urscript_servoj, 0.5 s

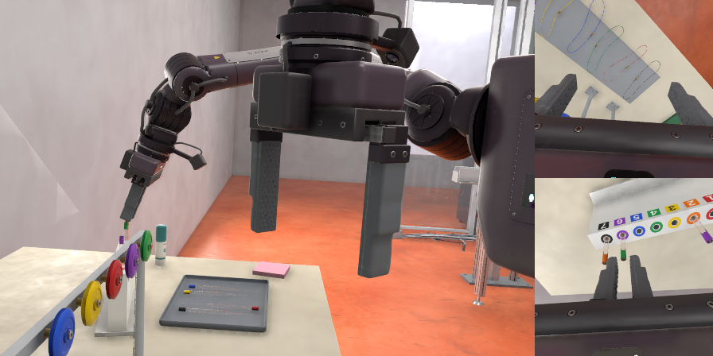R joints 16 115 -35 87 -55 15 121, 395 -676 177, 28 -19 -94, 57 82 0, 14. L joints 149 -9 -139 82 -34 64 -171, 500 -41 305, 0 0 -100, 0 100 0, 110. Torso joints 748. Camera 740 222 397, -59 -79 -15, -81 59 6
servoj([0.2847, 2.0022, -0.6068, 1.5248, -0.9685, 0.2617, 2.1142]) # right
rq_move(222) # right
servoj([2.5960, -0.1576, -2.4188, 1.4348, -0.5923, 1.1213, -2.9838]) # left
rq_move(0) # left
set_torso([0.748])

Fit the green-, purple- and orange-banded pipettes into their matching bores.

servoj([0.2913, 1.9425, -0.6837, 1.5324, -0.8936, 0.1992, 2.1198]) # right
servoj([2.5964, -0.1567, -2.4187, 1.4358, -0.5923, 1.1208, -2.9840]) # left
